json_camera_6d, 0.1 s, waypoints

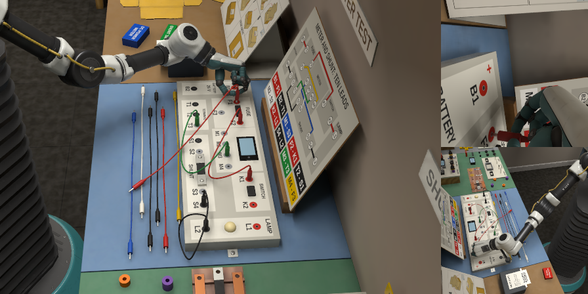R 53 -146 1695, 31 95 8, 91 -32 27, 1, tips 17 35 106, 19 56 109, 6 45 63, -10 43 56, -22 42 51. Base. Camera 1131, 3 -72 -69
{"arm": {"position": [0.053, -0.146, 1.695], "rotation": [-0.282, 0.008, 0.959, 0.908, -0.320, 0.270], "gripper": 0.001, "thumb": [0.017, 0.035, 0.106], "index": [0.019, 0.056, 0.109], "middle": [0.006, 0.045, 0.063], "ring": [-0.010, 0.043, 0.056], "little": [-0.022, 0.042, 0.051]}, "base": [0.000, 0.000, 0.000]}

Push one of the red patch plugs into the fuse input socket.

{"arm": {"position": [0.051, -0.143, 1.698], "rotation": [-0.249, 0.043, 0.968, 0.905, -0.346, 0.248], "gripper": 0.000, "thumb": [0.022, 0.063, 0.085], "index": [0.026, 0.030, 0.085], "middle": [0.006, 0.045, 0.062], "ring": [-0.011, 0.043, 0.056], "little": [-0.022, 0.042, 0.051]}, "base": [0.000, 0.000, 0.001]}
